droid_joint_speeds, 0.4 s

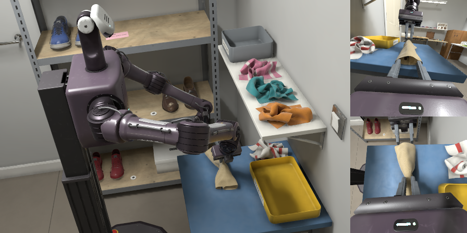R joints 95 33 -123 94 -33 18 -120, 490 -42 76, -3 49 -87, 100 8 0, 12. L joints 39 28 -63 34 -74 68 159, 472 120 15, 8 -100 0, -100 -8 1, 43. Torso joints 762. Base. Camera 240 -1318 1207, 4 82 -57, 99 -12 -9

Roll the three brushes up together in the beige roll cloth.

[0.01, 0.02, 0.00, 0.01, -0.01, 0.00, 0.00, 0.93, 0.00, 0.00, 0.00, 0.00, 0.00, 0.00, 0.00, 0.61, 0.000, 0.000, 0.000, 0.000]
